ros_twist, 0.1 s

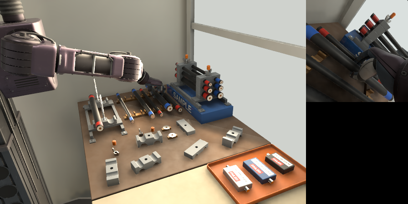R 553 136 42, 16 0 -99, 99 0 16, 22, tips 13 21 104, 20 56 106, 6 56 105, -8 34 49, -18 34 44. Base. Camera 202 -859 529, 28 85 -44, 94 -34 -7

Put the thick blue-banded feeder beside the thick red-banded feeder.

twist: {linear: {x: -0.144, y: -0.025, z: 0.143}, angular: {x: 0.03, y: 0.22, z: 0.00}}
gripper: {position: 0.008}
thumb: {thumb_x: 0.000, thumb_y: 0.000, thumb_z: 0.000}
index: {index_x: 0.000, index_y: 0.000, index_z: 0.000}
middle: {middle_x: 0.000, middle_y: 0.000, middle_z: 0.000}
ring: {ring_x: 0.000, ring_y: 0.000, ring_z: 0.000}
little: {little_x: -0.002, little_y: 0.008, little_z: -0.016}
cmd_vel: {linear: {x: 0.000, y: 0.000}, angular: {z: 0.00}}
